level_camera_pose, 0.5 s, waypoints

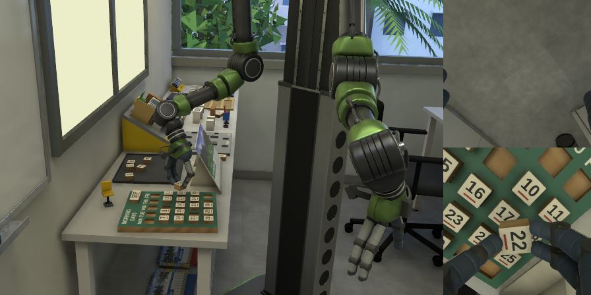R -123 632 1442, -1 100 1, -76 -1 65, 25, tips 0 -22 145, 12 20 146, -12 20 146. L 319 486 776, 0 100 0, 74 0 67, 126, tips 0 75 145, 12 -74 147, -12 -74 147. Base. Camera 720, 1 33 94, 100 -3 0
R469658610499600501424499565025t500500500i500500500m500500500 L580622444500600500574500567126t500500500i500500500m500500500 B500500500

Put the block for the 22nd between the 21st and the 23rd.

R482661584500600500400500498011t500510497i500492498m500492498
